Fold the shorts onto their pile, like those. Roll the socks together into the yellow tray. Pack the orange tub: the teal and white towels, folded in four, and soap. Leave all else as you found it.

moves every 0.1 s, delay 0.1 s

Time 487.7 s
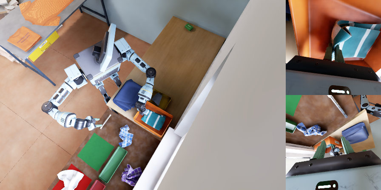C566 R390878348550582526454500589050e293838368 L489922377521597487582475448010e503851456

L498501502501500501500
L496501503501500502500
L496501504501500502500
L496501504501500502514
L497501503501500502500
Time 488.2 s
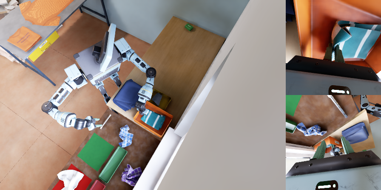C566 R390878348550582526454500589050e293838368 L488922379519597488582477448010e503851456

L499500501501500502500
L499500501502500502497
L499500501502500502510
L499500500501500502500
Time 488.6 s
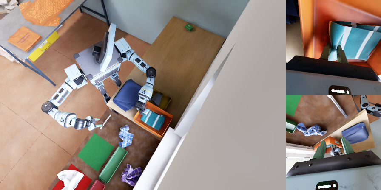C566 R390878348550582526454500589050e293838368 L487922379516598490583481447022e503851456

L499500500501500502515
L499500501501500502500
L499500501501500502500
hold
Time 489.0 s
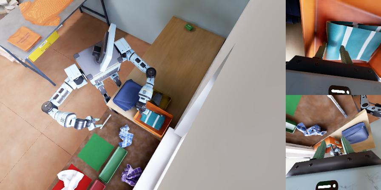C566 R390878348550582526454500589050e293838368 L486922380513599491583484447044e503852456

hold
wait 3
L500499499
hold
hold
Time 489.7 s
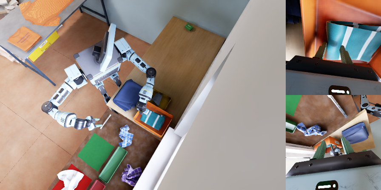C566 R390878348550582526454500589050e293838368 L486922380512599492583485447044e503852456

hold
L498499501501500501500e500496499
L496498503502500503500
L496497503503500504500
L497496503502500504500
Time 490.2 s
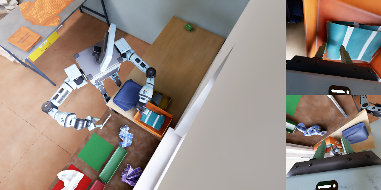C566 R390878348550582526454500589050e293838368 L485922380510599493584488446044e503851456

L498490501501500502500
L500482500
L501478499
L502478498
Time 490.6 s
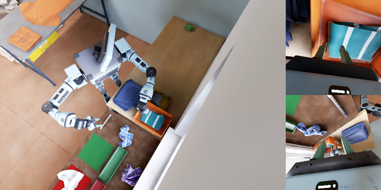C566 R390878348550582526454500589050e293838368 L485917381507600496584492446044e504849456

L507481495501500501500
L512481490
L515482487500500501500
L515482487500500501500
